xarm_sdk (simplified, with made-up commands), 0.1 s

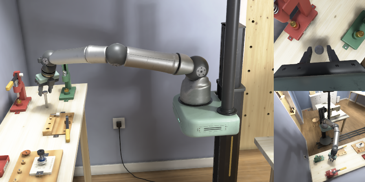R 780 -195 91, 27 -33 -90, -77 -64 0, 46. Base. Camera 434 1587 794, -7 -92 -38, -100 9 -4
arm.set_servo_cartesian([780.2, -194.8, 91.4, -179.8, -25.3, -50.5])
arm.set_gripper_position(354)
base.move(0.0, 0.0, 0.0)

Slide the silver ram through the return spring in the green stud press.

arm.set_servo_cartesian([781.0, -194.6, 91.4, -179.8, -25.3, -50.6])
base.move(0.0, 0.1, 0.0)
